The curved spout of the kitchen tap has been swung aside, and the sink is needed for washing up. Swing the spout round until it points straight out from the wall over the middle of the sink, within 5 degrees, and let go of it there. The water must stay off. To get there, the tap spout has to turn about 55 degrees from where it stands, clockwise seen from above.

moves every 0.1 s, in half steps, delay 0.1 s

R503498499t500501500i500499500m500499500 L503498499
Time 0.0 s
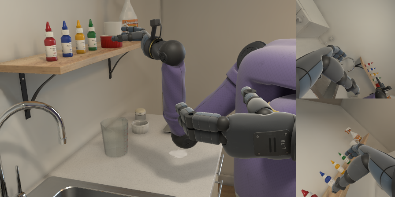C516 R478517487403491521522487597083t517489604i526592607m507592607e528596476 L523534353471490595594477526083t517511604i526408607m507408607e601596311

R505506496t500511501i500488500m500488500
R508518490499500497500
R509532480496500495500t500514501i500489500m500489500
R508548473495500493500t500506500i500490500m500490500
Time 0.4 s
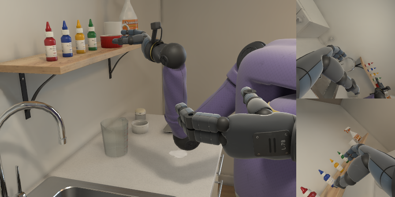C516 R479520485402493521522487597067t517499605i526581607m507581607e529598476 L523534353471490595594477526083t517511604i526408607m507408607e601596311

R505564466496500491500t500506500i500495500m500495500e542532486
R498578462494500490500t500504500i500496500m500496500e550536488
R488586464492502489500t500511500i500494500m500497500e550532484
R481586464492502489500t500502500i500499500m500499500e545528484
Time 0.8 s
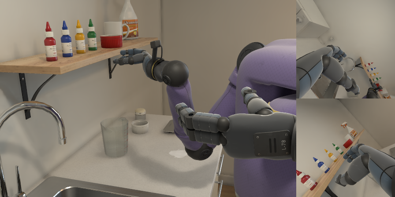C516 R478536477402501521521490597052t517507606i526574607m507574607e538605472 L523534352471490595594477526083t517511604i526408607m507408607e601596311

R473584467492500489500t500511499i500492498m500495499e540522485
R466584470493500487500t500497500i500501500m500501500e531516485
R460582473493500487500t500496500e522510485
R453580477491500488500e505502496 L504498502
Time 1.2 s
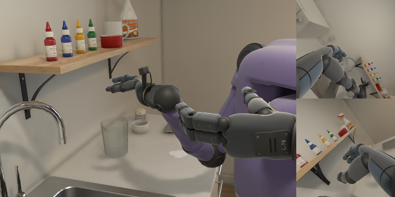C516 R470558469403512521520494598046t517511606i526572607m507572607e548611468 L523534352471490595594477526083t517511604i526408607m507408607e601596311

R447576480491500488500i500501500m500501500e489494508
R442572484493500487500e483492502
R438568489493500487500e481492489
R431564492492500489500
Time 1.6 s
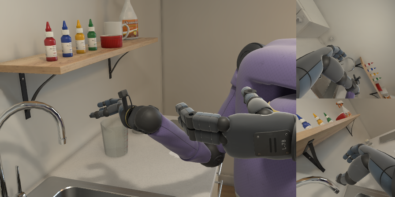C516 R458574466404521520520497598049t517508606i526573607m507573607e546610469 L523534353471490595594477526083t517511604i526408607m507408607e601596311

R432552499493500492500
R437540502497500494500
R447528505497500496500
R457516508
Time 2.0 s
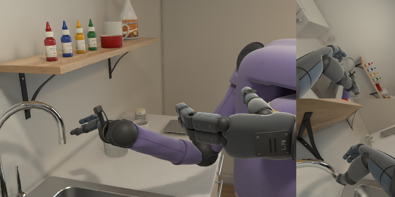C516 R442586465406527520520500598049t517508606i526573607m507573607e539606464 L523534352471490595594477526083t517511604i526408607m507408607e601596311

R468508508
R482504504
R492500502
hold
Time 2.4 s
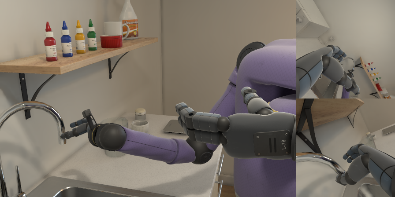C516 R436588466406527520520500598049t517508606i526573607m507573607e536604464 L523534353471490595594477526083t517511604i526408607m507408607e601596311

hold
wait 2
R504496500
R506494501
hold
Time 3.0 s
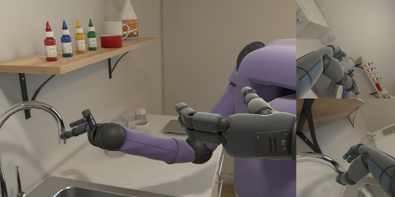C516 R437587466406527519520500598049t517508606i526573607m507573607e536604464 L523534353471490595594477526083t517511604i526408607m507408607e601596311

hold
Rt500502500i500499500m500499500
R496498500t500505500i500495500m500495500
R488498498t500505500
R482500499t500505500i500495500m500495500
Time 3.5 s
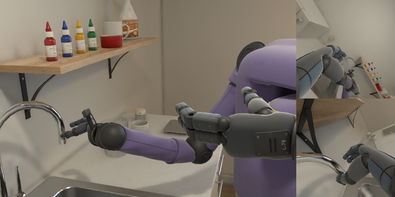C516 R436587466406527519520500598044t517511606i526570607m507570607e535603464 L524534353471490595594477526083t517511604i526408607m507408607e601596311

R481500501t500504500i500495500m500495500
R485502503t500504500i500495500m500495500
R486500504t500504500i500495500m500495500
R491500504t500504500i500495500m500495500
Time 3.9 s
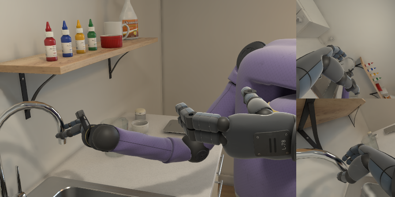C516 R432588466406527519520500598034t517515606i526565607m507565607e533602463 L523534353471490595594477526083t517511604i526408607m507408607e601596311

R495500502t500504500i500495500m500495500
R497498501t500504500i500495500m500495500
R497498501t500504500i500495500m500495500
Rt500504500i500495500m500495500
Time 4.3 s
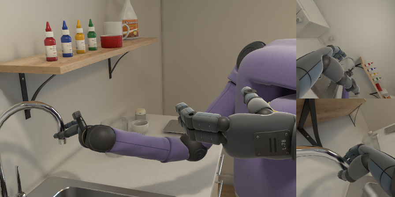C516 R430589467406527519520500598022t517520606i526558607m507558607e532601463 L523534353471490595594477526083t517511604i526408607m507408607e601596311

Rt500504500i500495500m500495500
Rt500504500i500494500m500500499
Rt500499500i500494500m500501500
R506498494i500494500
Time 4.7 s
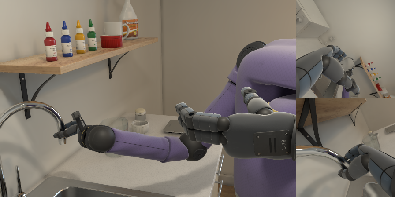C516 R429589467406527519520500598017t517522606i526555607m507555607e532600463 L523534353471490595594477526083t517511604i526408607m507408607e601596311

R512498486
R519496474i500493499m500502499e504502493
R525496463i500493499
R528498454e505502482
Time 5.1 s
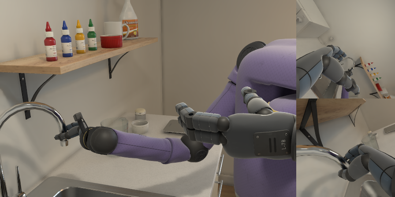C516 R432589461406527519520500598016t517521606i526553607m507553607e533601461 L523534353471490595594477526083t517511604i526408607m507408607e601596311

R528498445e499498486
R523498442e495494479
R519498440e498494467
R516498438t500502500i500498500m500501500e497490460
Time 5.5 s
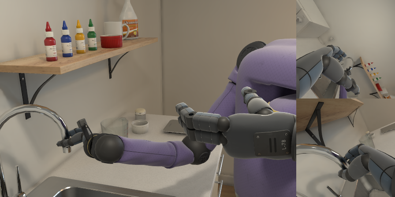C516 R437589450406527519520500598016t517521606i526553607m507553607e533601458 L523534353471490595594477526083t517511604i526408607m507408607e601596311

R511498438t500508499i500495498m500497499
R507496438t501512497i500492497m500495498
R501498439t500508498i500494497
R500498445t500509497i500493497m500495498
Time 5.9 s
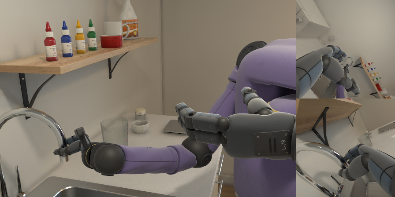C516 R438589435406527519520500598012t517524605i526552606m507552606e532597447 L523534353471490595594477526083t517511604i526408607m507408607e601596311

R500496450t500510497i500492497
R500496459t500512497i500491497m500495499
R501498469t500513496i500490496m500494498
R505496478t500514496
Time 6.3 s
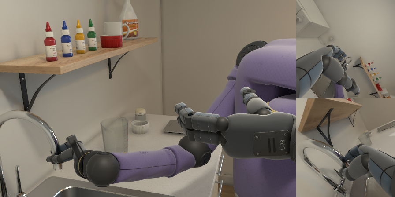C516 R436589427406527520520500598009t518526605i526550606m507551606e530594441 L523534353471490595594477526083t517511604i526408607m507408607e601596311

R506496485t500515495i500489494m500494497
R508496490
Ri500489495
hold
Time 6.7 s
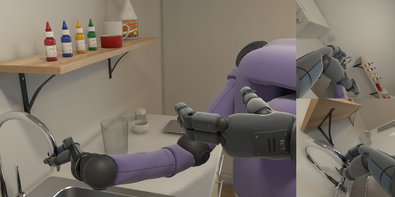C516 R435589424406527520520500598008t518527605i526550606m507550606e529592438 L523534353471490595594477526083t517511604i526408607m507408607e601596311

hold
Rt500507498i500494498m500497499
R511494497t500499500i500500499m500499500
R511492497t500498500i500502500m500502500
R509492496t500497500i500504500m500504500
R508492498t500490500i500511499m500512499
R507492499t500476500i500521500m500521499
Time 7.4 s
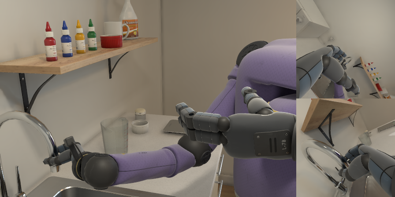C516 R436588424406527519520500598020t518522605i526557607m507557607e529592438 L524534352471490595594477526083t517511604i526408607m507408607e601596311

R511494501t499473500i500526500m500527499
R516494500t499482500
R530490498t499493500m500510500
R543486496m500503500
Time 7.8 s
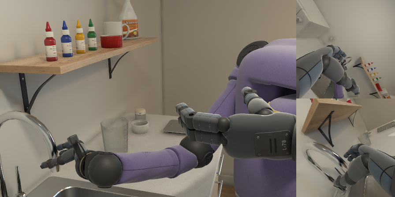C516 R440587423406527519520500598070t517497606i526582607m507582607e531594438 L523534352471490595594477526083t517511604i526408607m507408607e601596311

R557484495
R569480494500500500500e528526511
R580480496e527528517
R586480497e531528515
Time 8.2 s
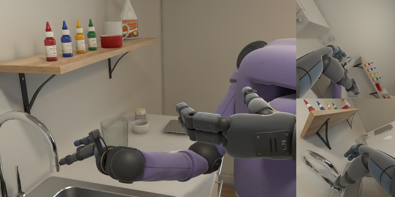C516 R455583421406527519520500598070t516497606i526583607m507583607e538600441 L524534352471490595594477526083t517511604i526408607m507408607e601596311

R580484500
R568486501
R552490501
R538492502
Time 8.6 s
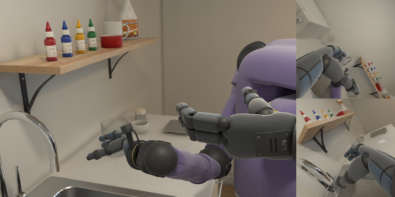C516 R468581421406527519520500598070t516497606i526583607m507583607e544604443 L524534352471490595594477526083t517511604i526408607m507408607e601596311

R519494503
hold
R502498501500500500500
hold
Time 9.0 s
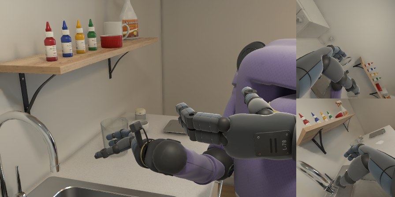C516 R472580421406527519520500598070t516497606i526583607m507583607e546606443 L524534352471490595594477526083t517511604i526408607m507408607e601596311

hold
hold
hold
hold
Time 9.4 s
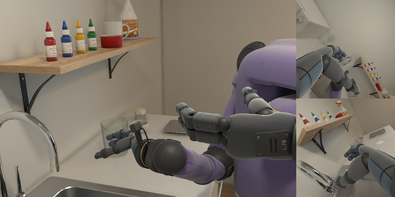C516 R472580421406527519520500598070t516497606i526583607m507583607e546606443 L524534352471490595594477526083t517511604i526408607m507408607e601596311

hold
hold
hold
hold
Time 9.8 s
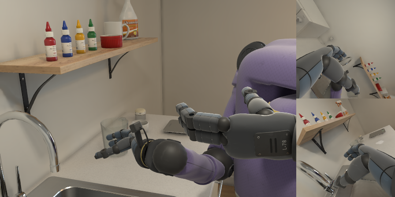C516 R472580421406527519520500598070t516497606i526583607m507583607e546606443 L524534352471490595594477526083t517511604i526408607m507408607e601596311

done
